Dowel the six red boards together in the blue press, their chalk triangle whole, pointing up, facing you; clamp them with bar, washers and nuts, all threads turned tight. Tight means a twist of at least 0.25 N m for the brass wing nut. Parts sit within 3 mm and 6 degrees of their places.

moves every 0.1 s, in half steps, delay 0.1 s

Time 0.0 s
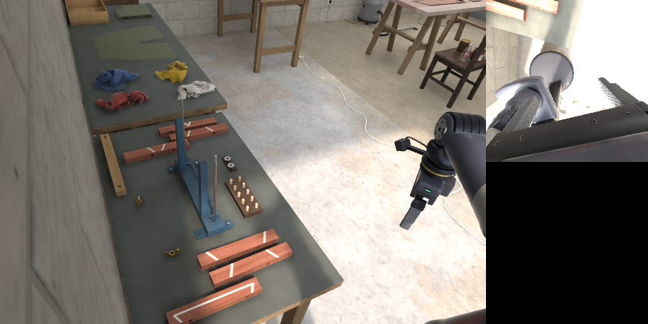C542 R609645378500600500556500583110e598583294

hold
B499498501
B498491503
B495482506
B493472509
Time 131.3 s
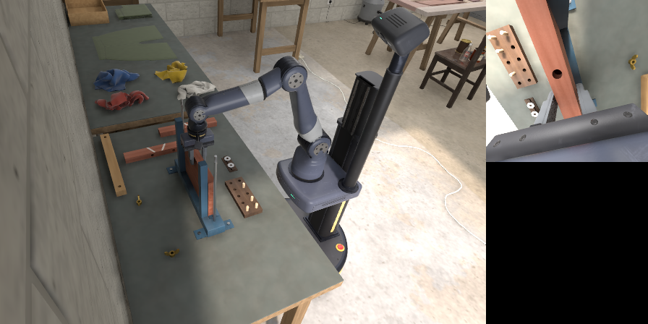C542 R470710482500600500409500459036e548627509

R499490502
R502480501
R502468501
R503454502
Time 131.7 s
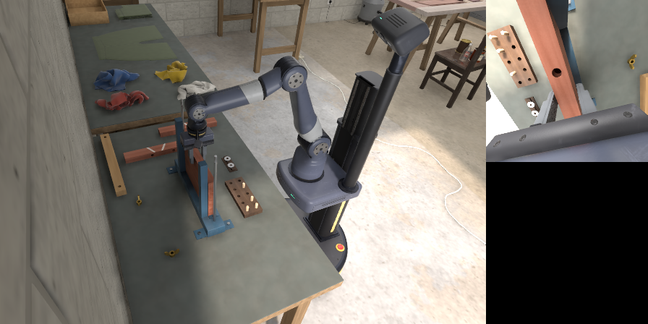C542 R470707482500600500409500459036e549627509

R505442503497504501500
R520448506496518502500
R550478511493544507500
R576512516488566511500
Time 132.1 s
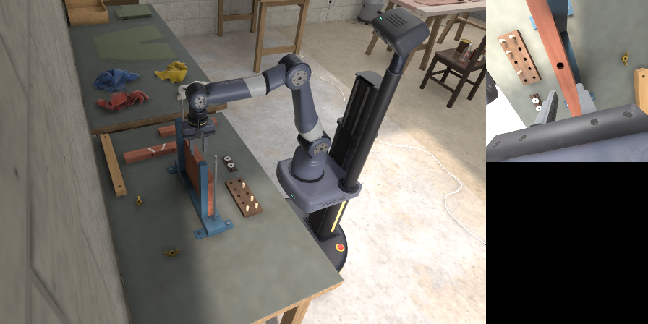C542 R473697483498600498405497468036e556623512

R589542520485578512500
R588568519485580509500
R583586516483580508500
R578598515483580508500
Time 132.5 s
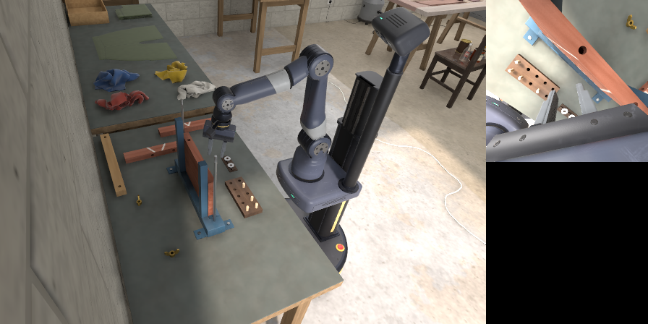C542 R491708487487599492404489526036e575617518

R573600517481576507500
R570602517481574507500
R569598519480572506500
R561588516480564506500
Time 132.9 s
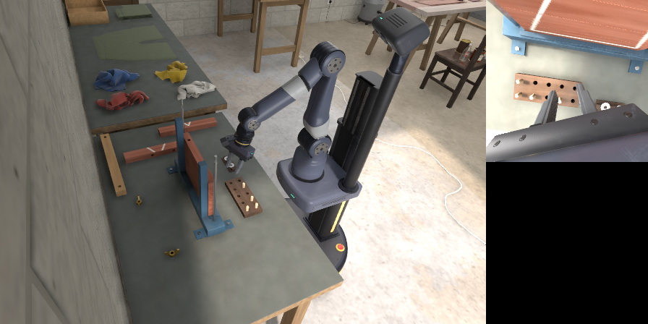C542 R507730490476596489434492575036e581617520

R546574513481550507500
R532564509485536505500
R514548504
R502534501
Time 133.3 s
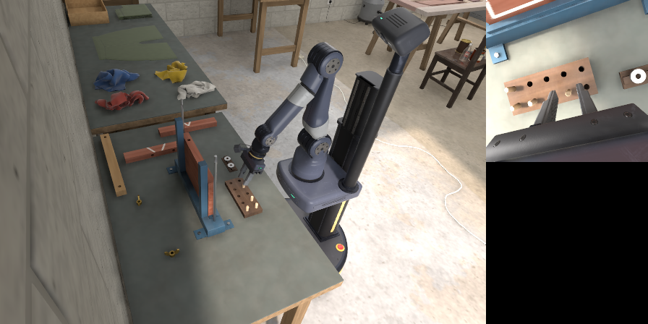C542 R516745493468594487463500593036e574618517

R500522500500500500500
R500510500
hold
hold
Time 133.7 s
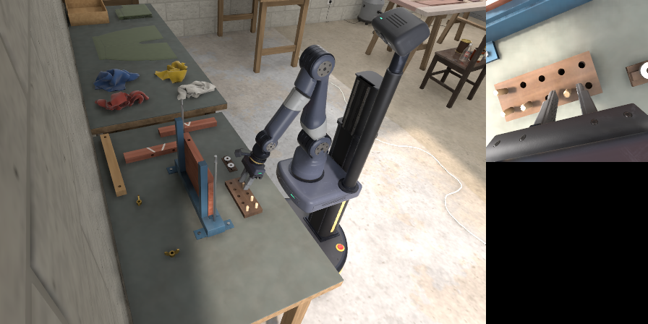C542 R516749493468594487463500593036e570619515

R499500502500500500464
hold
hold
hold
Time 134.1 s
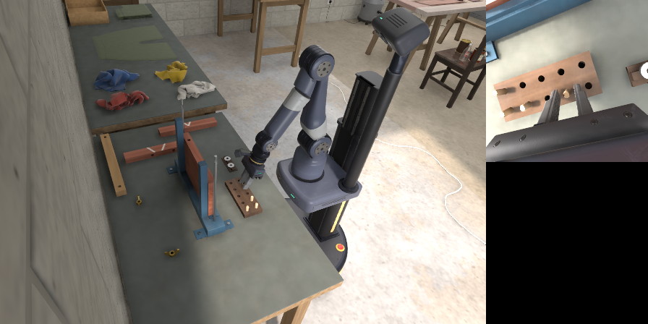C542 R516750493468594487463500593019e570619515

hold
hold
hold
R502494501
R500488500
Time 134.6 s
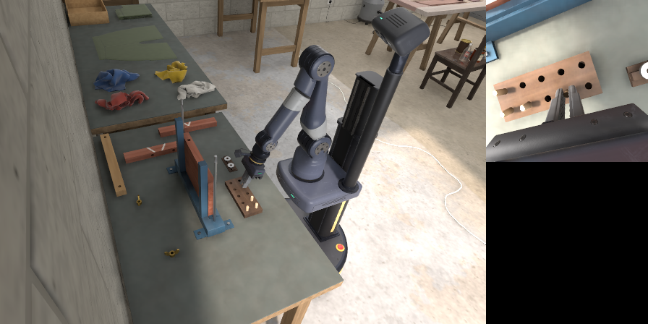C542 R516749493468594487463500593010e571618516

R500478500
R500464500
R489446495
R470432488501500498500
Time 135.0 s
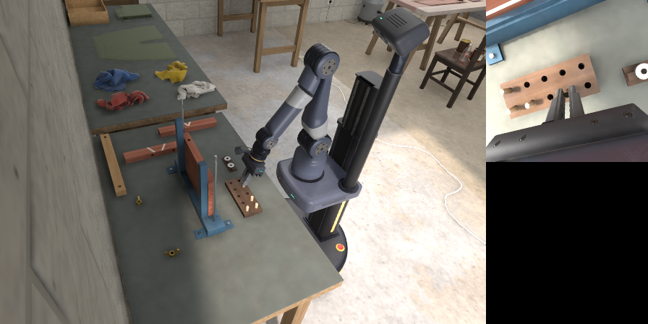C542 R515743493468594487463500593010e579617519

R452418478
R441408473
R434398469500498500500
R433394468
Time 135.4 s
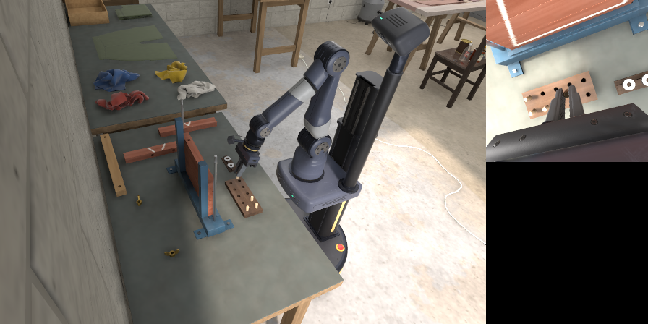C542 R505725488469594488463500593010e585616521

R431396467499498502500
R429398466
R426406463499498502500
R420416462
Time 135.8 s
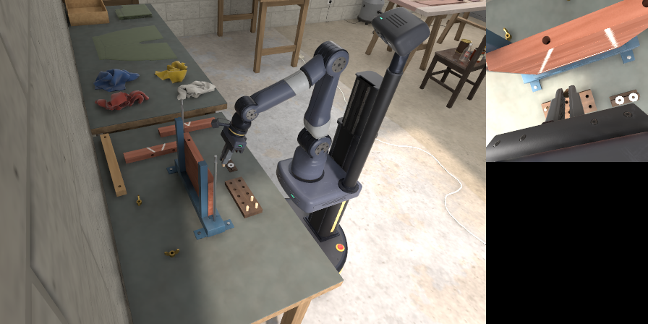C542 R490702480469594487462500592010e580617519

R426446463
R437476468
R460498481
R484510495
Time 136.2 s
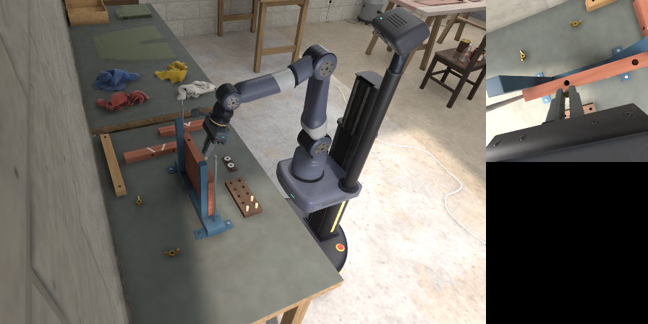C542 R475692472469594486461500592010e569619514

R499510502
hold
hold
hold
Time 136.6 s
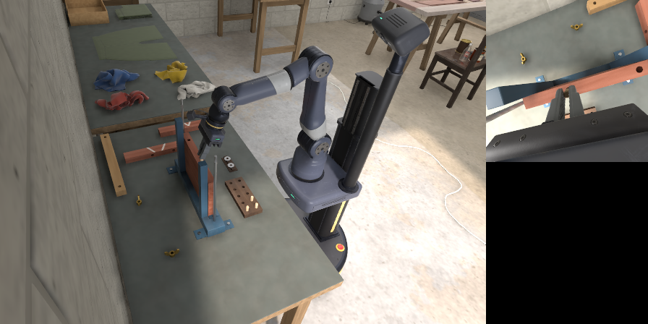C542 R474694472468594486461500592010e569619514

R500504500
R500506500
R502510501
R502510501
R500510500
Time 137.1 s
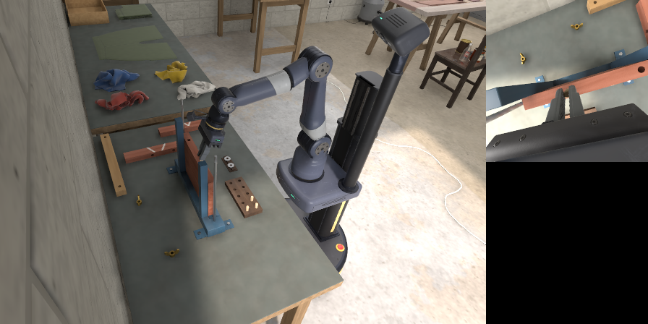C542 R474696472468594486461500592010e568619514

R500510500
R501510503
R502510501
R500510500
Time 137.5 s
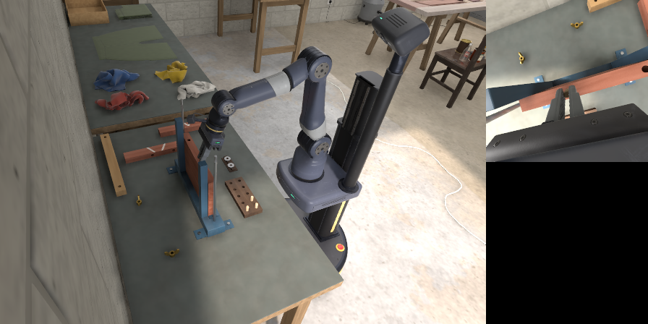C542 R474698472468594486461500592010e568619514

R500510500
R499510502
R501508503
R501506503
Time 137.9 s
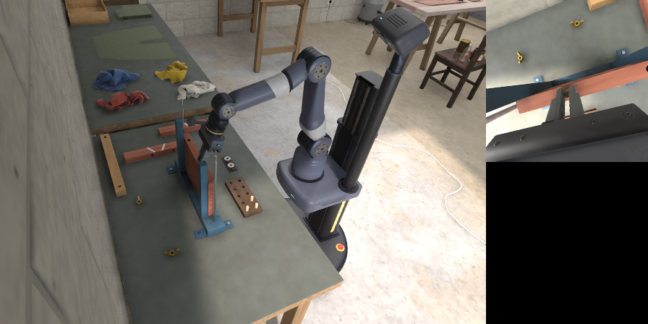C542 R474701472468594486461500592010e567620513

hold
hold
R500500500500500500500
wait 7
R502500501500500500518
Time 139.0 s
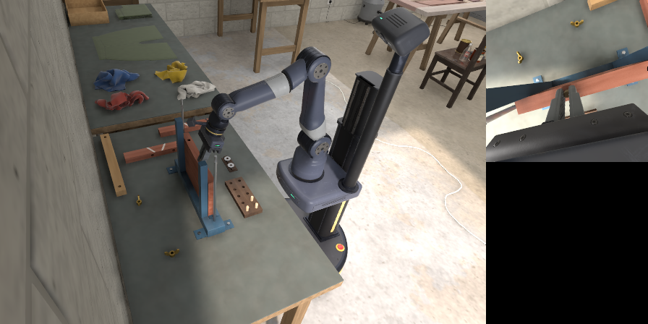C542 R474701472468594486461500592010e567620513

hold
hold
R499498502
hold
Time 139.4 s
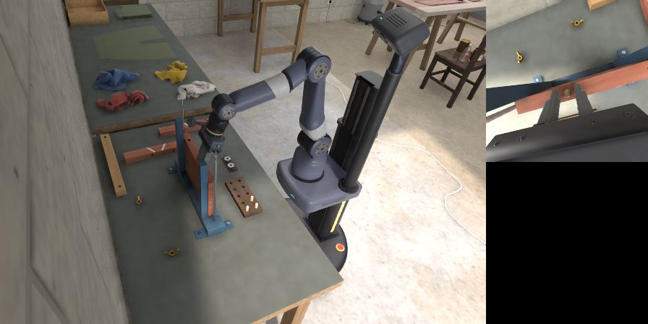C542 R474701472468594486461500592028e567620513

R501494503
R502486501
R502468501
R504454501500498500500
R536478504502496501500
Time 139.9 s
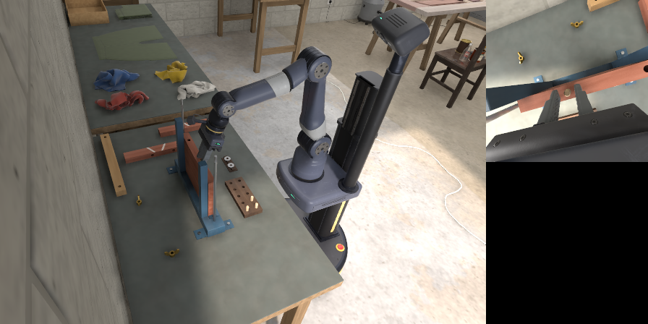C542 R474696472468594486461500592028e569619514

R573520505501492503500
R590556504501490503500
R593578504500490500500
R589592503501490498500
